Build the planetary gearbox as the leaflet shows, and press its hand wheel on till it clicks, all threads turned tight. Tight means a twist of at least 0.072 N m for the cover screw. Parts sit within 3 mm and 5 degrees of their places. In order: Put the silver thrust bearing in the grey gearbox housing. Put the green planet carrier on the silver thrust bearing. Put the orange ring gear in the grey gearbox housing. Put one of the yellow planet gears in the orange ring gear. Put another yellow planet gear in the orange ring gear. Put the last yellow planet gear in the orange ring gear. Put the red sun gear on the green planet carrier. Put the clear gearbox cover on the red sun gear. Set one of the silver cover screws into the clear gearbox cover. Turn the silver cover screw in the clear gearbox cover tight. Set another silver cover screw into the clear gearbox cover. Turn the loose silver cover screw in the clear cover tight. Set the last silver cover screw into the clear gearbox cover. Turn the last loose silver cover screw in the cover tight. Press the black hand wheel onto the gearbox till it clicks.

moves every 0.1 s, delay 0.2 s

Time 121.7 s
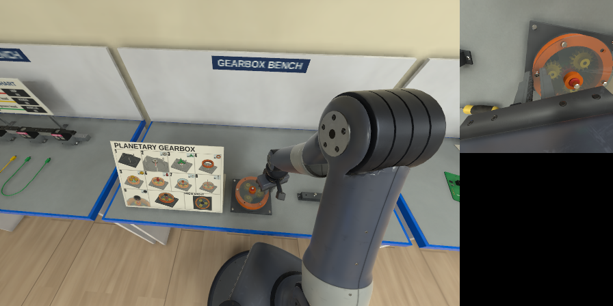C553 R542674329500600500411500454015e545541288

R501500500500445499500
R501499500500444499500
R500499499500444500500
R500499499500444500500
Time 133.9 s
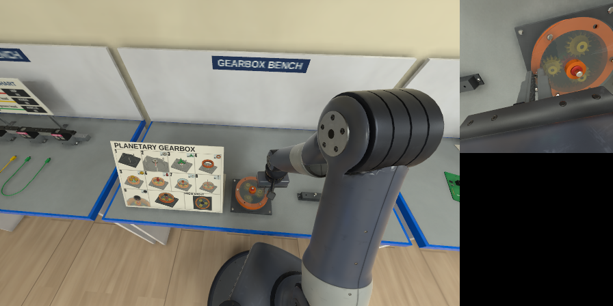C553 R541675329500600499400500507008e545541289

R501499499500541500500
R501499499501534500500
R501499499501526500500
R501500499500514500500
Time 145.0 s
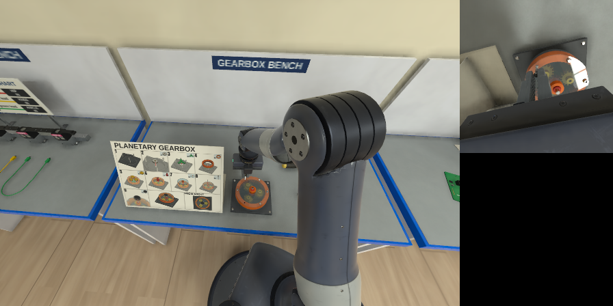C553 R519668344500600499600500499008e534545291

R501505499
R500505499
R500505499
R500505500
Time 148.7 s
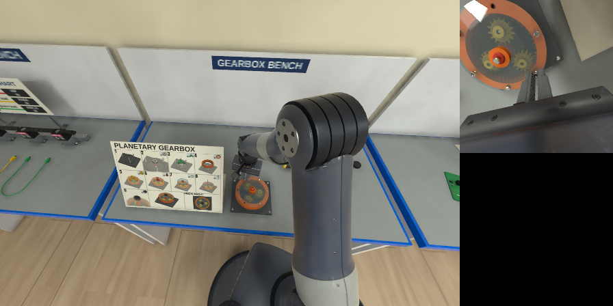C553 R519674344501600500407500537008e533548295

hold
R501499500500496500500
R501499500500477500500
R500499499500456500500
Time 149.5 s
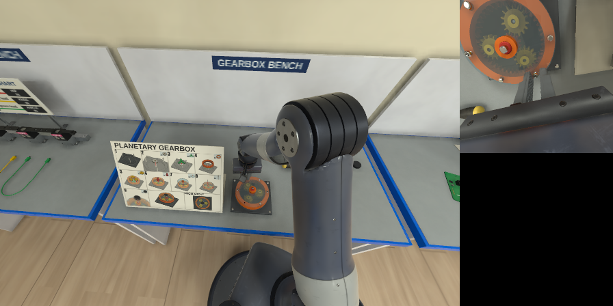C553 R519674344500600500401500486015e533548295

R500499499501444499500
R500499499501445500500
R501499499500444500500
R501499499500445499500
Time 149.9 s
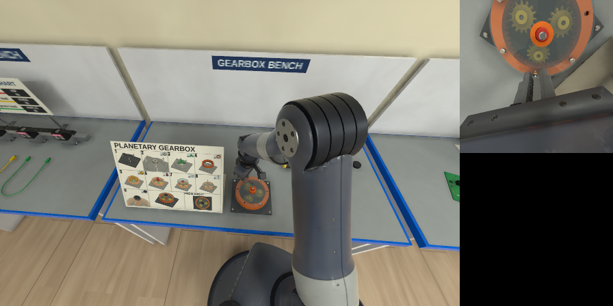C553 R519674344500600500444500417015e533548295

R500499500500444499500
R500499499500444500500
R501499499500444500500
R501499499501445500500
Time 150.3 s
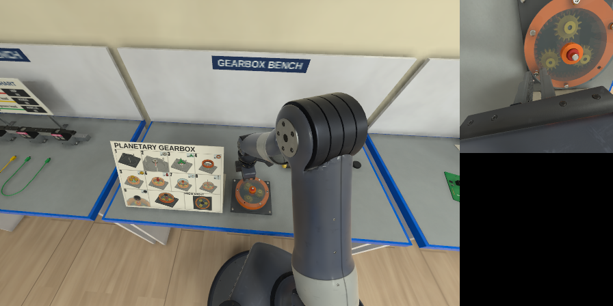C553 R519674345500600500524500403015e533548295

R500499499501445500500
R500499499500445499500
R501499500500450499500
R501499500500459500500
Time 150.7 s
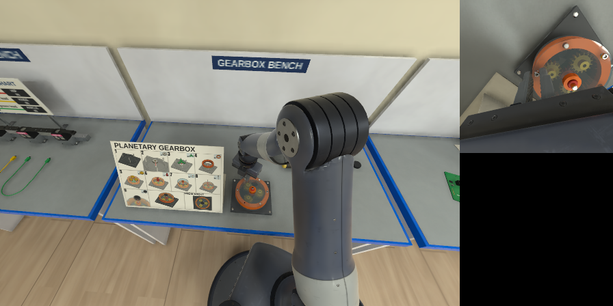C553 R519674344500600500589500453015e533548295

R501499499500476500500
hold
hold
R500500499500500500485
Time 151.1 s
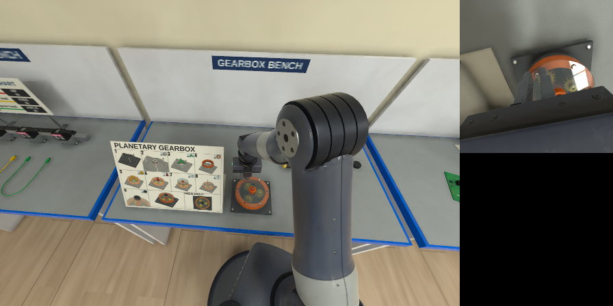C553 R519674344501600500600499501015e533548295

hold
hold
hold
hold
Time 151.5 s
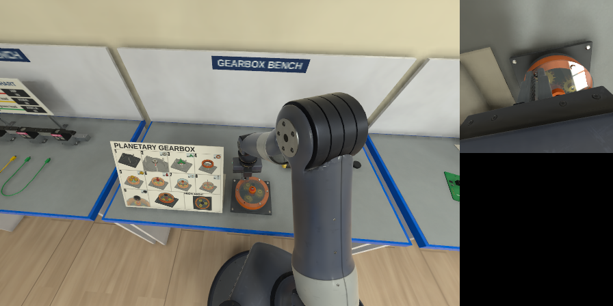C553 R519674344501600500600499501008e533548295

hold
R499500499501523501500
R499500499501547501500
R499500499500556501500
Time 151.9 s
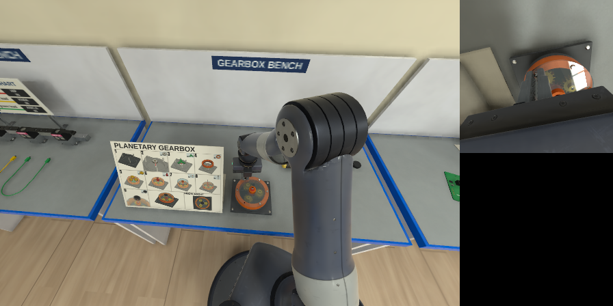C553 R519674344501600500600499497007e533548295

R499500499500556501500
R499500499500556501500
R499500499500557501500
R499500499500557502500
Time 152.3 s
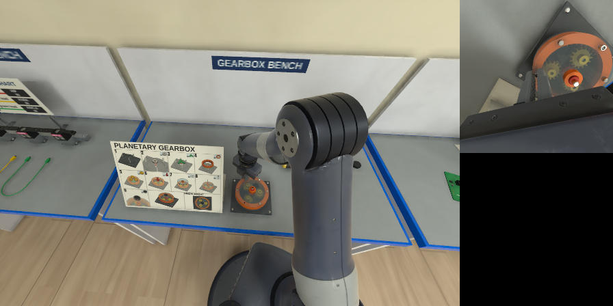C553 R519674344501600500567499426007e533548295

R499500499500557502500
R499500500500556501500
R499500500500556501500
R499500500500556501500
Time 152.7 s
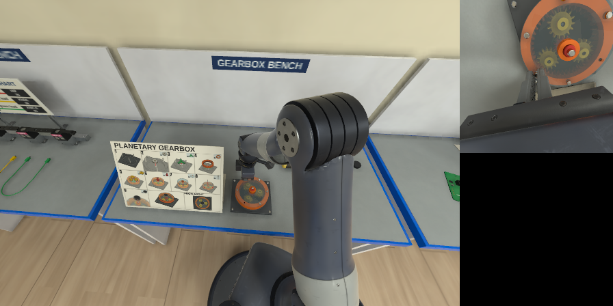C553 R519674344500600500489500401007e533548295

R499500500500557501500
R499500500500557501500
R499500500501556501500
R499500500501556501500
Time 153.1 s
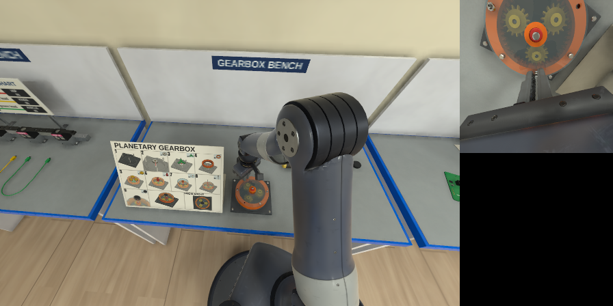C553 R519674344501600499419500442007e533548295

R499500500500555501500
R499500500500551501500
R499500500501542501510
R499500500501525501508
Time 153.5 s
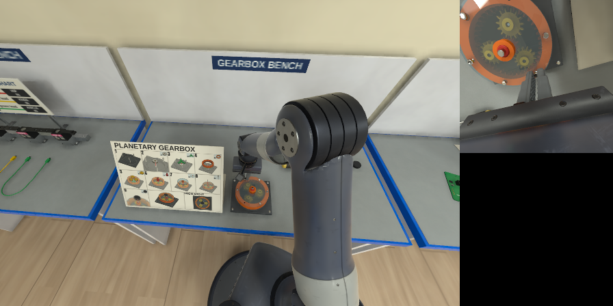C553 R519674344501600499402501519007e533548295

hold
R500500499500502501500
R501499499500497500500
R501499499500477500500
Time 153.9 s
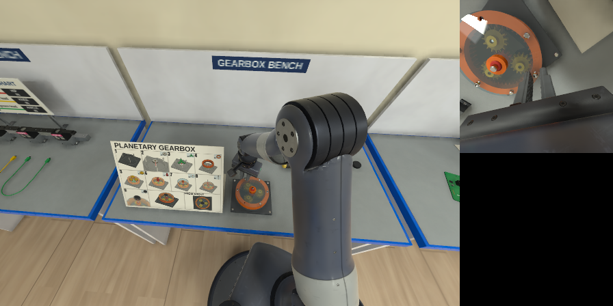C553 R519674345500600500412500548015e533548295

R500499499500456500500
R501499499500447500500
R501499499500444500500
R501500499501444500500
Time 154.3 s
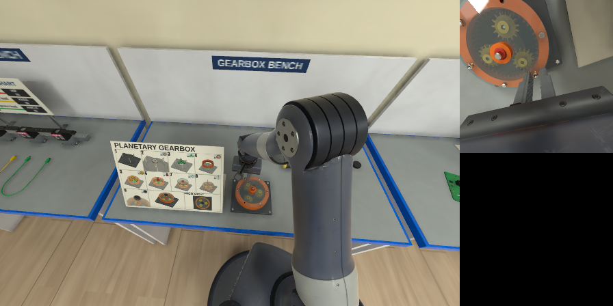C553 R519674344500600500400500506015e533548295

R500500500501444499500
R500499500500445499500
R500499499500444500500
R501499499500445500500
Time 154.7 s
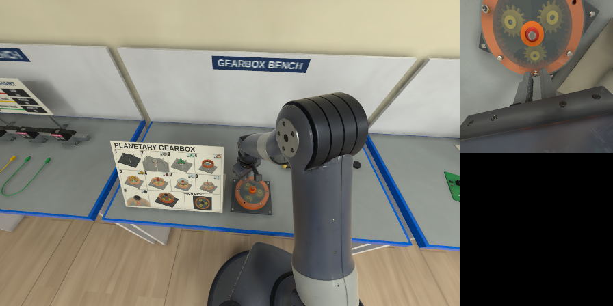C553 R519674345500600500429500430015e533548295

R501499499501444499500
R501500499501444499500
R500500499500445500500
R500499499500445500500
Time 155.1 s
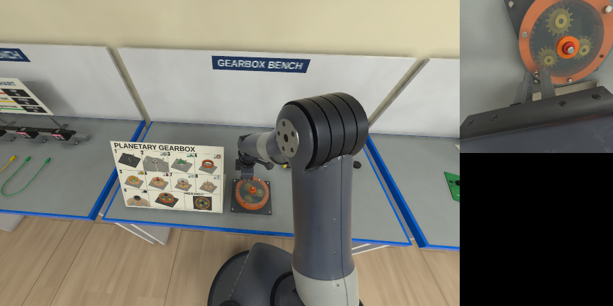C553 R519674344500600500505500400015e533548295

R501499499500445500500
R501499499500444499500
R501500500501445499500
R500500499501450500500
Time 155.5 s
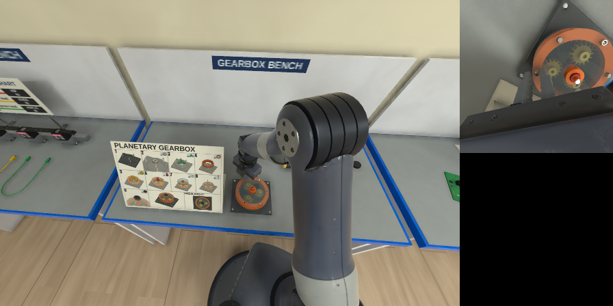C553 R519674344500600500577500436015e533548295

R500499499500459500500
R501499499500475500500
hold
hold
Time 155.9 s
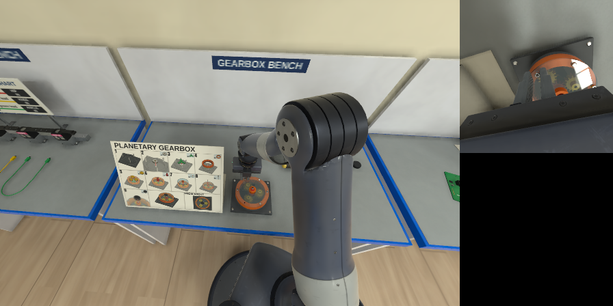C553 R519674345500600500600500499015e533548295

R500499500500500500485
hold
hold
hold
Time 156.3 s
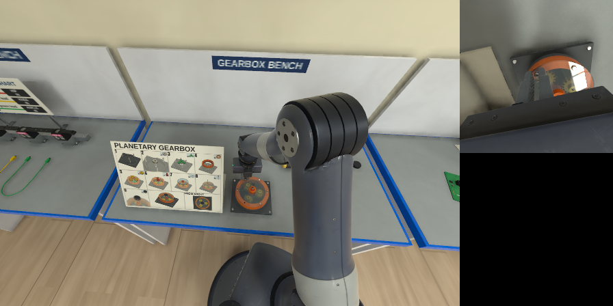C553 R519674344500600500600500503009e533548295

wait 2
R499499499500524501500
R499499499500547501500
R499499499500555501500
R499499499500557501500
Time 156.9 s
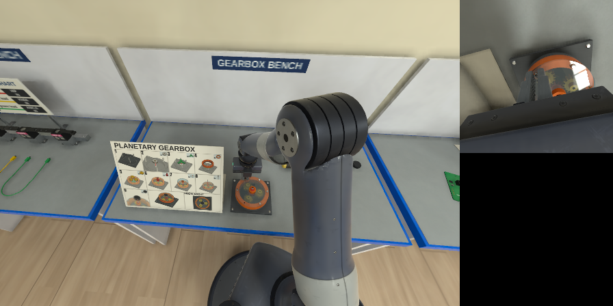C553 R519674344500600500599499489008e533548295

R499499499500557501500
R499499499500556501500
R499499499500557501500
R499499499500556501500
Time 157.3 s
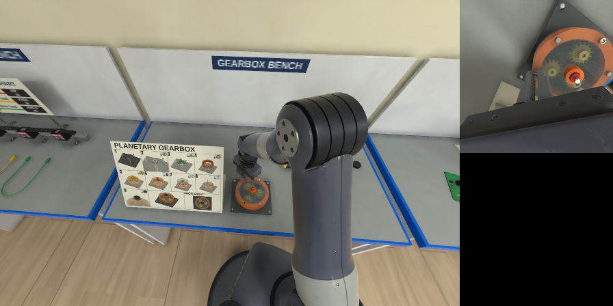C553 R519674344501600500559499419008e533548295

R499499500501556501500
R499500500501556501500
R499500500500556501500
R499500500500556501500
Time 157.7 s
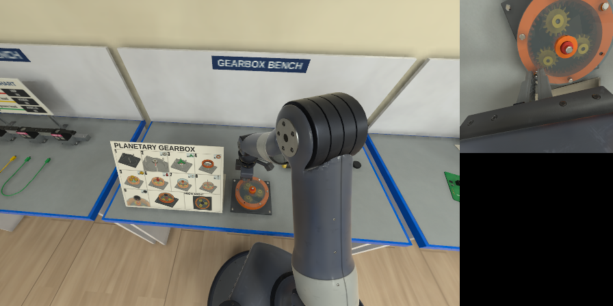C553 R519674344501600500479500402008e533548295

R499500500500556501500
R499500500501556501500
R499500500501556501500
R499500500500555501500
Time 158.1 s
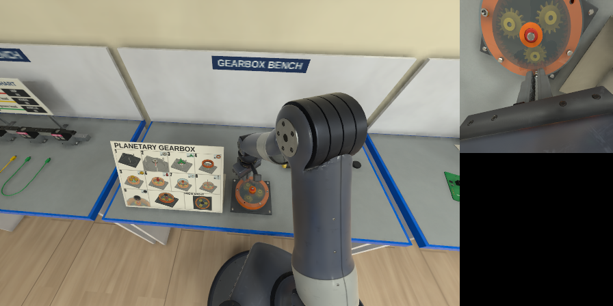C553 R519674344501600499414500450008e533548295

R499500500500550501500
R499500500501543501510
R499500500501526501507
R500499499500510501500
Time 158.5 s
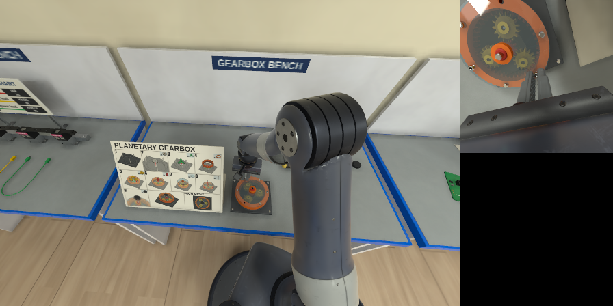C553 R519674344501600499404501527008e533548295

hold
R501499499500496500500
R500500499500476500500
R500500499501456500500
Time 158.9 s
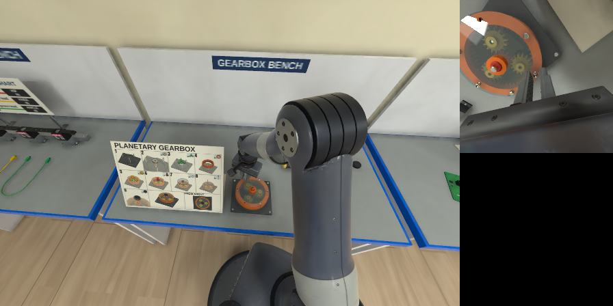C553 R519674345500600500413500549015e533548295

R501499499501447500500
R501499499500445500500
R500499500500444499500
R500499500500445499500
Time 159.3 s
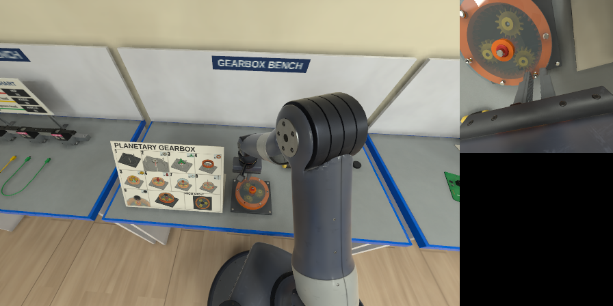C553 R519674344500600500400500497015e533548295

R501499499500444500500
R501499499500444500500
R501499499501444500500
R500499499501445500500
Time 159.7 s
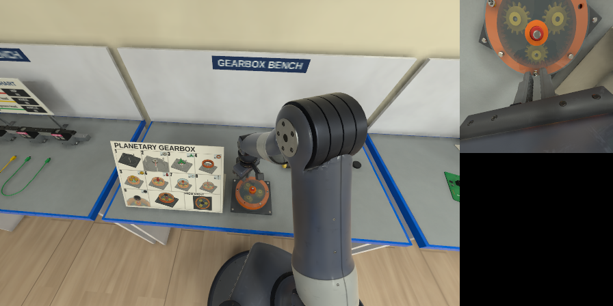C553 R519674345500600500436500423015e533548295

R501500499500445499500
R500500499500445499500
R500499499500444500500
R501499499501445500500
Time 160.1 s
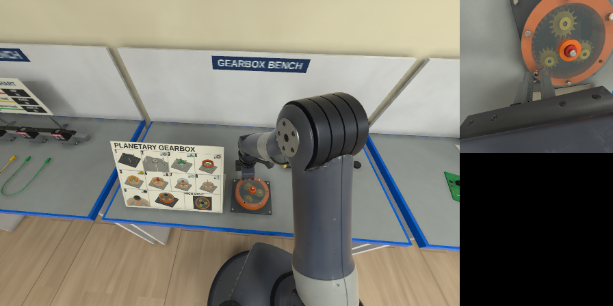C553 R519674345500600500514500401015e533548295

R501499499501444500500
R500499499500445499500
R500499500500451499500
R501500499500459500500
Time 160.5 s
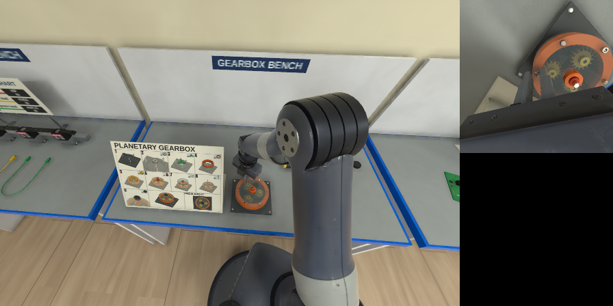C553 R519674344500600500583500445015e533548295

R501499499500476500500
R501499499500492500500
hold
R500500499500500500485
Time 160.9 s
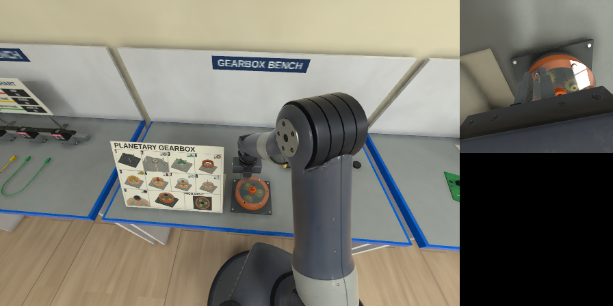C553 R519674344500600500600500500015e533548295

hold
hold
hold
hold
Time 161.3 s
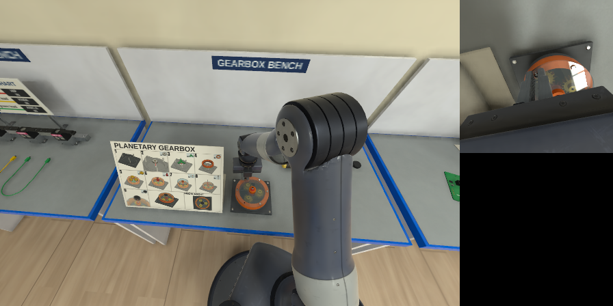C553 R519674344501600499600499502008e533548295

hold
R499499499501523501500
R499499499501547501500
R499499499500556501500
R499499499500556501500
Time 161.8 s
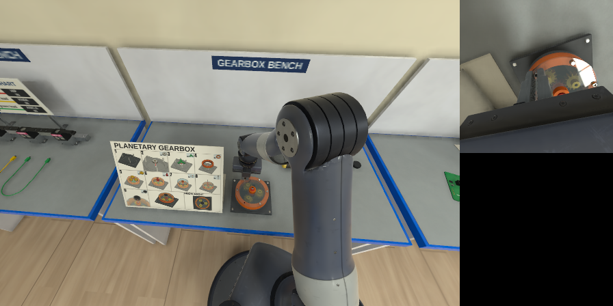C553 R519674344501600500598499478007e533548295

R499499499500556501500
R499500499500556501500
R499500499500556501500
R499500499500556501500
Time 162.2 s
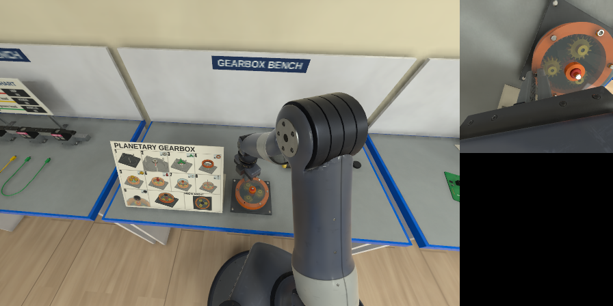C553 R519674344501600500549499413007e533548295

R499500500501556501500
R499500500501556501500
R499500500500557501500
R499500500500557502500
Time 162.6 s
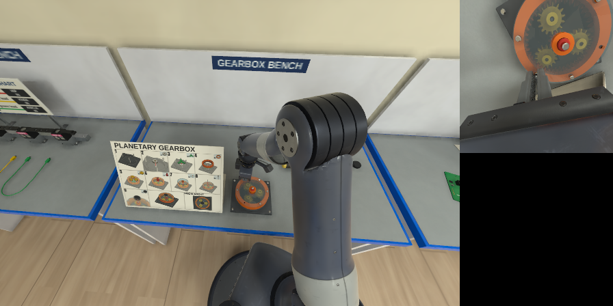C553 R519674344501600500469500405007e533548295

R499500500501556501500
R499500500501557501500
R499500500500557501500
R499500500500556501500
